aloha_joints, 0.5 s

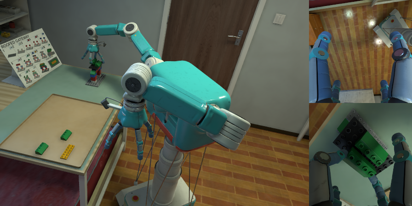R joints 29 111 -59 59 125 -75 -96, 251 -788 919, -1 0 -100, 59 81 0, 57, tips 0 -39 123, 76 0 122, 0 31 122, -81 0 120. L joints 122 72 -86 84 -60 108 -49, 451 314 1180, 0 0 -100, 1 -100 0, 126, tips 0 73 123, 73 0 123, 0 -73 123, -73 0 123. Torso joints 378. Base. Camera 709 817 1702, -45 -70 -55, -88 46 14
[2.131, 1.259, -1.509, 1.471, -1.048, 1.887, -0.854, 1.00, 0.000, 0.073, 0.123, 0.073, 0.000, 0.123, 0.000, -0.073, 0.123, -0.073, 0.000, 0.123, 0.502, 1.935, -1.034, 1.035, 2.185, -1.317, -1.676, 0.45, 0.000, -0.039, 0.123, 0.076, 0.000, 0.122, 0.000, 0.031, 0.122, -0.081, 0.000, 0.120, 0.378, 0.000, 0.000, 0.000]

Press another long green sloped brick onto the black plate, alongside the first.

[2.131, 1.259, -1.509, 1.471, -1.048, 1.887, -0.854, 1.00, 0.000, 0.073, 0.123, 0.073, 0.000, 0.123, 0.000, -0.073, 0.123, -0.073, 0.000, 0.123, 0.499, 1.936, -1.035, 1.042, 2.185, -1.310, -1.671, 0.33, 0.000, -0.008, 0.111, 0.076, 0.000, 0.122, 0.000, -0.010, 0.098, -0.085, 0.000, 0.117, 0.378, 0.000, 0.000, 0.000]
